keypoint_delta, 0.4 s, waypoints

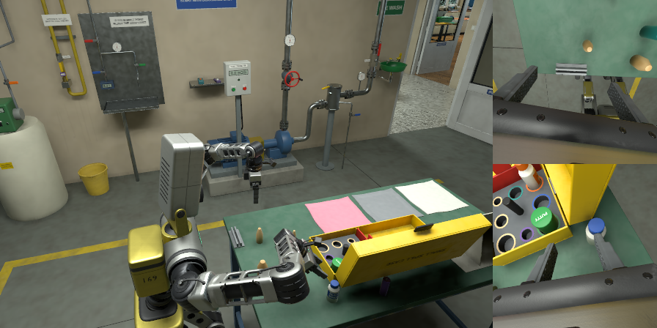R 262 914 832, 68 73 6, 8 0 -100, 58. L 22 784 1141, 0 100 0, 9 0 -100, 110. Base. Camera 1037, -1 49 87, 100 2 0

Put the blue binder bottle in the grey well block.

R503527441494487525520486538 L500500500500500500500500500 B500500500
